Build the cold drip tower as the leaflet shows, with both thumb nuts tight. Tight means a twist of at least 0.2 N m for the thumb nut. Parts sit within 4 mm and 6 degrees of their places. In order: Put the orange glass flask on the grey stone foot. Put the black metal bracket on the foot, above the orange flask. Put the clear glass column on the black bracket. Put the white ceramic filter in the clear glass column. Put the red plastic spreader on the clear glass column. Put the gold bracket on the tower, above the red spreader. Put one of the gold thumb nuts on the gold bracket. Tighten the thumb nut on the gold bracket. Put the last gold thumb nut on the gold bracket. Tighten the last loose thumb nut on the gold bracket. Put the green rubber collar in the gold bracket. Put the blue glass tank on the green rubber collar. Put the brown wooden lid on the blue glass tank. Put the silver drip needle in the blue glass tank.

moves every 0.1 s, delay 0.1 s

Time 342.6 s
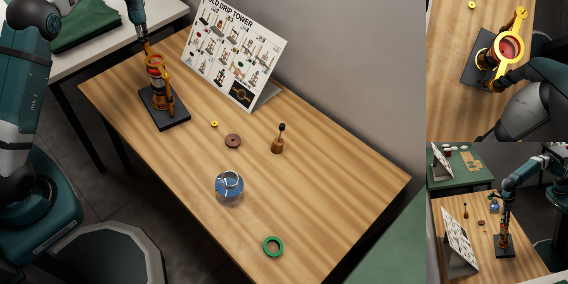C556 R441664486497581559504559419096t515487623i523602626m509612624e409600394

R501490502m498497501
Rm499494501
R501499499501500500500m499495501
hold
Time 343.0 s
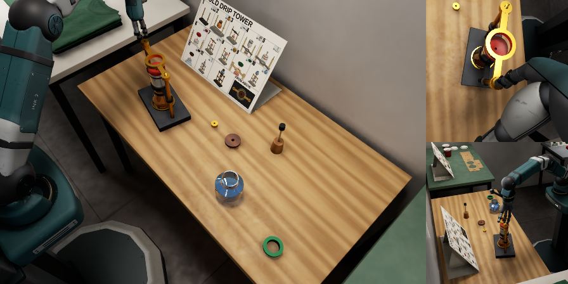C556 R442661487504580560494560420096t515488623i523602626m507610625e409600395

hold
R500500500m500499500
Ri499504499m499492500
Ri496504498m498466494
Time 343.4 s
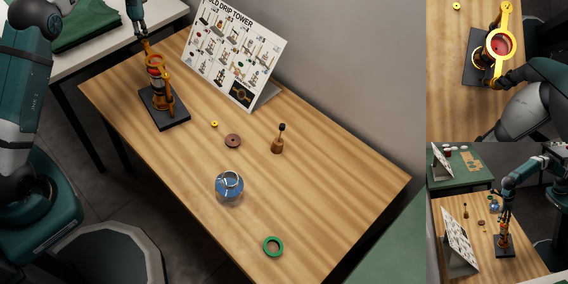C556 R442662487504580560495560420096t515488623i523602626m507607625e409600394

Ri494504498m499444473
Ri493502499m500448456
Rm504471460
Rm502493476
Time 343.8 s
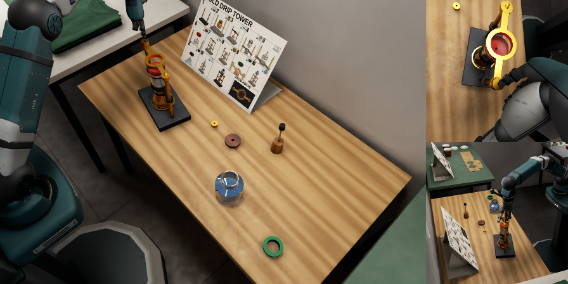C556 R442662487504580560495560420075t515488623i516606624m506547592e409600394

Rm500498490
Rm500499494
R500500500500498500500t500505502i500494502
R501501498503487499500t500512502i500488502
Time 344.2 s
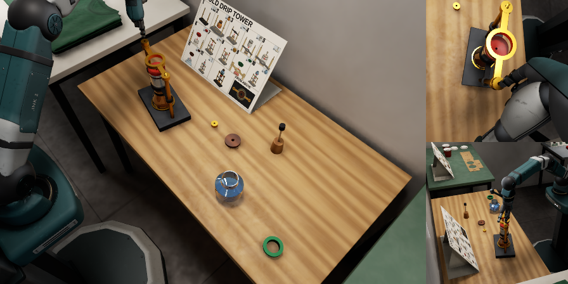C556 R442662487504580560495560420073t515488623i515606624m506544575e409600394

R502503496505474497500t500511501
R503504494507464496500t500512500i500488500
R503505495507459493500t500510500i500490500
R502505495507456491500t500511500i500489500
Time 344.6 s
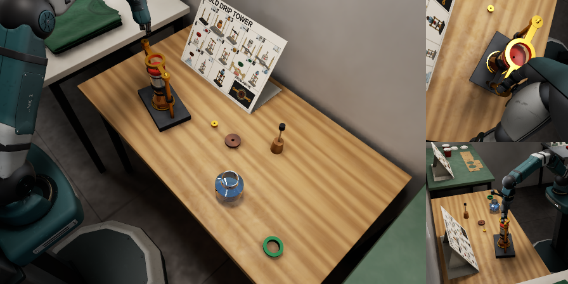C556 R442663485481575563530566431051t515502625i515591626m506544574e409595389

R502504496507456490500t500513500i500489500
R502503496506456488500t500511500i500489500
R502503497505456486500t500510500i500489500
R501504497504456485500t500509500i500488500
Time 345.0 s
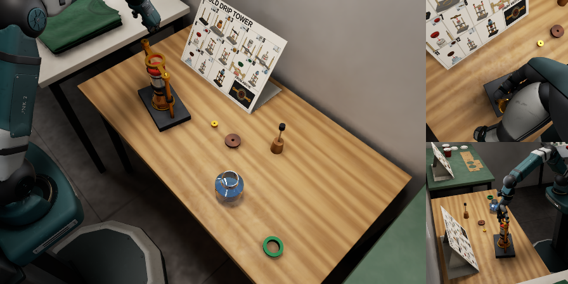C556 R442665483455575548575561474031t515515625i515577626m506544574e409589383

R499503497504456483500t500509500i500487500
R498503497503456481500t500510500i501487500
R498503498502456480500t500511500i500493500
R497503498502456478500i500496500
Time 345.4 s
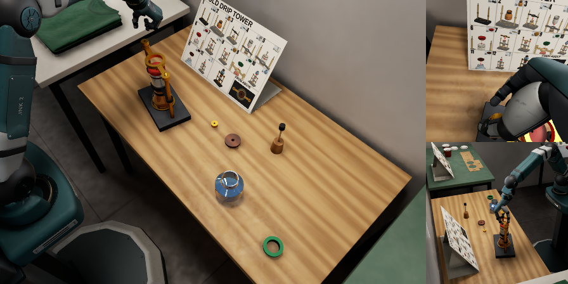C556 R441666481454586520586539533012t515526625i516562626m506543574e408586380

R496503497501456477500t501510497i502488496m500500499
R495503496501457475500t500504500i500497500m500500501
R494504496500458474500t500508497i501491497m500500499
R494504495499458473500t501516494i502486494m500500497
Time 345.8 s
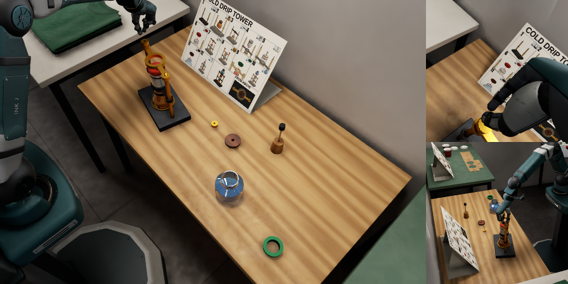C556 R441669479483598499556511582000t516535624i516555625m506543574e406584377

R494504495499460472500t500499501i500503501m500500501
R494504495500465474500m500500501
R495505496500472478500i499507502m500500502
R498508497499484487500
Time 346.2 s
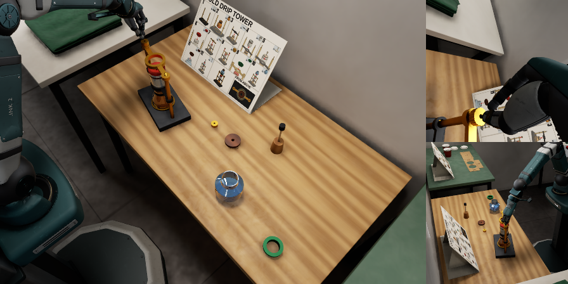C556 R440670477524597500505499600000t515536624i516556625m506543574e403581373

R499510499499494496500
R500514500
R500516500500500500500
R500516499
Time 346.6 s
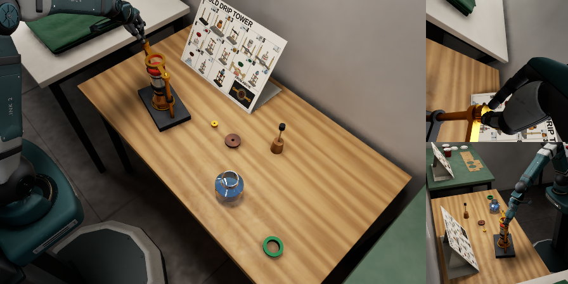C556 R440674477531595502495500600001t515535625i516557625m506544574e403581374

R500518500499502502500i500502501
R502519501498507507500t501501500
R503518501498514512500
R504518500500520516500
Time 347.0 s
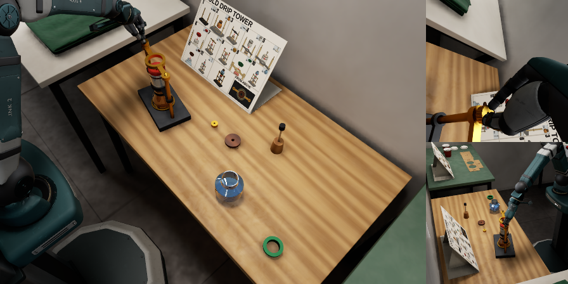C556 R440674477526596501502498600001t513534625i516556625m506544574e403582375

R506518499501524519500t504502499i499504501
R506518499503527519500
R506519498505527519500t506502500i499504502
R505519497506527518500i499503501
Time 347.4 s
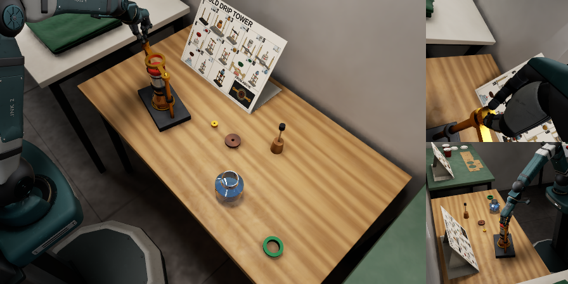C556 R441674477501600503537497593002t511534624i516557625m506544574e405582375

R505519496507526517500t505506499i500498499m500500499
R504519496508523515500t505510498i501493497m500500497
R503519497507518512500t505509498
R502519499504510507500t505510498i501490497m500500497
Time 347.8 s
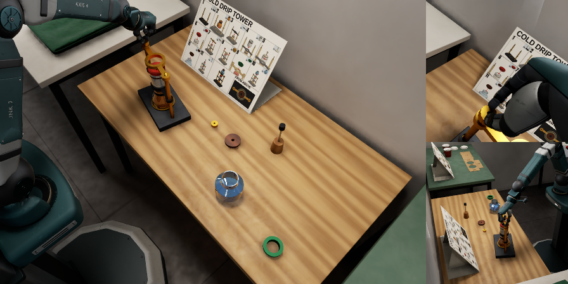C556 R441674476481596519567498574000t511536623i516558625m506544572e405581373

R502519500501504503500t505511497i501489496m500500497
Rm500500497
Rt505510498i501490497m500500497
R501517500t505509498i501491497m500500497
R501508500m500500497
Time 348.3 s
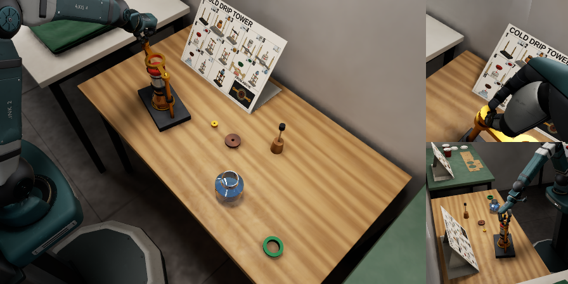C556 R442674476479595523571498571000t511536623i516558625m506544569e405581372

R501499501498498499500t505508498i501492497m500500497
R499496503492486491500t505507498m500500497
R497496505487472483500t505506499i501494498
R495496505487465477500m500501498
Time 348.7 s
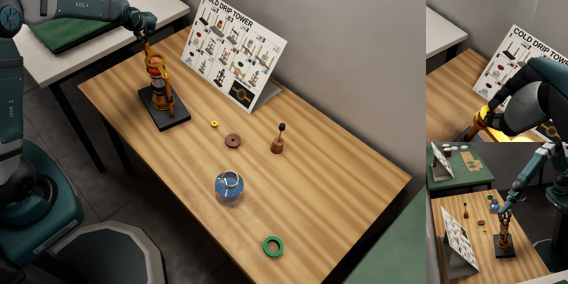C556 R442674476483597515564499577000t512536624i516558625m507544565e405581372

R493498503490462475500
R493501500493463474500t500497501i499505502m500499511
R493503499496466475500
R495509499498479484500
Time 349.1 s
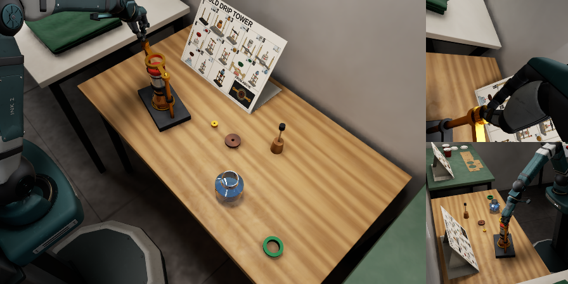C556 R441673477517599498514499599000t516540623i517554624m507544565e404582374

R498516500500493494500m500500502
R500521500t500496501m500501500
R502524500499502502500
R503524502498507507500t502495502
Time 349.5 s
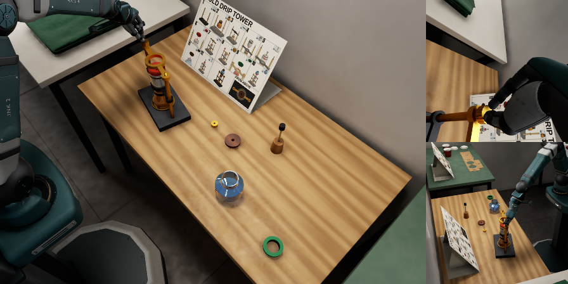C556 R439674476532595503494499600000t513539623i516558626m507543574e403581374

R505524503499514512500t503493503
R506523503500521516500t504492503
R507523502502525519500t505492504
R506524501504527519500t506491504
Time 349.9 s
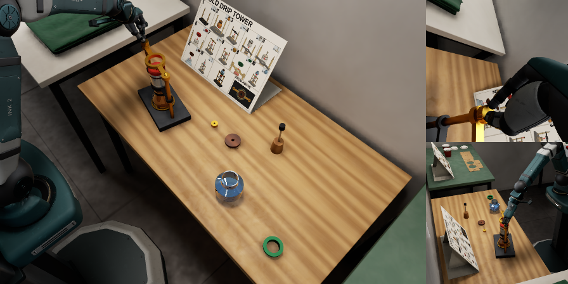C556 R440674476518598499513499599000t512539623i516558626m507544574e404582375

R505524500505527519500t506491504
R504525499507527519500t507491503
R503526498509526517500t508490503
R501526498509522515500
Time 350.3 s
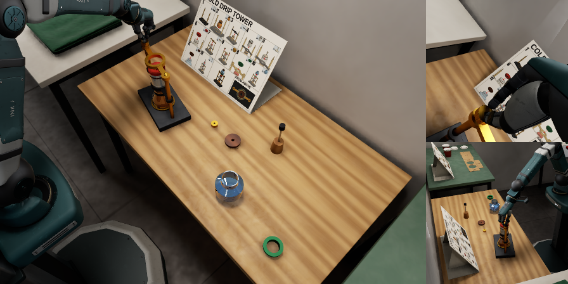C556 R442673476491599507551499586000t512538624i516558626m507544574e405582374

R499526499508518512500t510489503
R498526500505510507500t511488503
R498526502501504503500t512486504
R497525504t511484504
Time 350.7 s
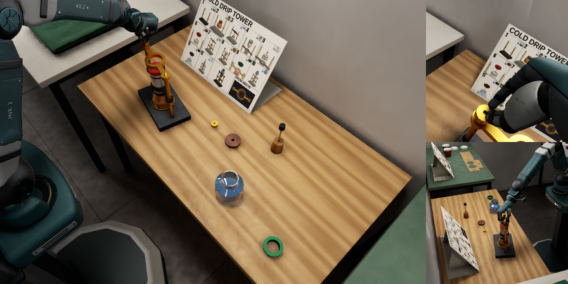C556 R443673475480595522570498571000t513541623i516558626m507544574e405581372

Rt509483504
Rt506481504
R498522502499501501500t504479505
R499511501t501477505
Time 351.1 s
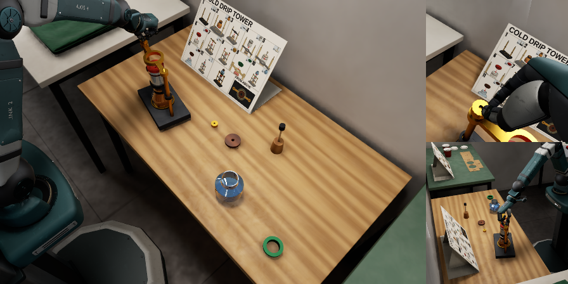C556 R442674476479595523571498571000t521543622i516559626m507544574e405581372

R499499501498499500500t499475505
R496497504492487492500t500474505
R496498506487473483500t497495501
R496498504487465478500t495511498
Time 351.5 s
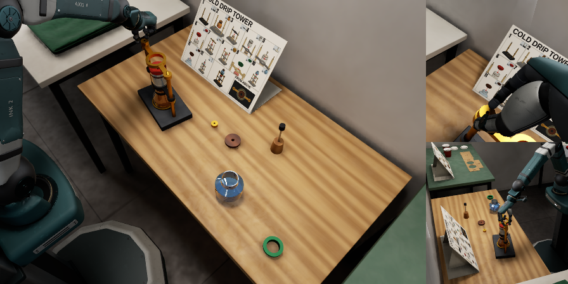C556 R441673476482597516564499576016t520521627i516559626m507544574e405581372

R495499502489462475500t496516497
R494500500493463474500
R494502499496465474500t499506499
R495509499498478483500
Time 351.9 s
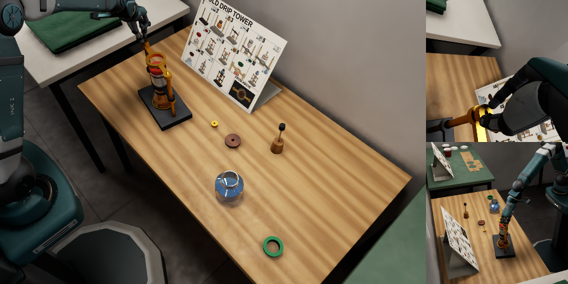C556 R441673477516599498515499599004t516533625i516559626m507544574e404582374

R497516500500492494500
R499519500
R499522499498501501500
R501523500498506506500
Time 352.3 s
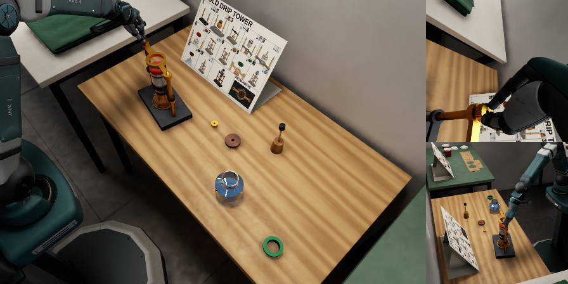C556 R440674477532595504495498600002t515534625i516557625m507544574e403581374

R502522500498513512500t501501499
R504522500498520517500
R505522500499524519500t503502500i500502501
R506522498502527520500t504503500
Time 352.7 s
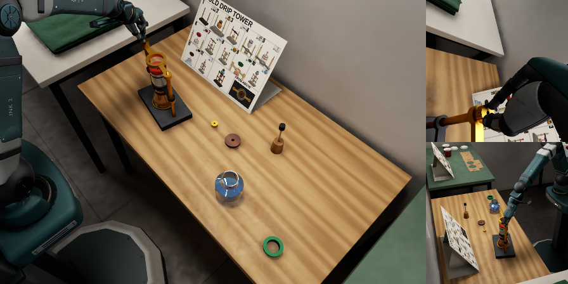C556 R440674477519598501512497599002t512533624i516556625m507544574e404582375

R506522496504528520500t506504500i499504501
R506523495505527519500t509503500
R506523494507526518500t510503500i498504501
R505523495507523516500t512502501
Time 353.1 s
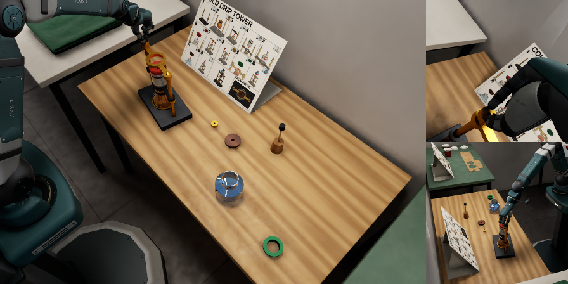C556 R441674477493599508549497587000t508536623i517558625m507544574e405582375

R504523496506519513500t513501501i498503501
R503523497504512508500t514500501
Rt514500501
R501523501t514499502
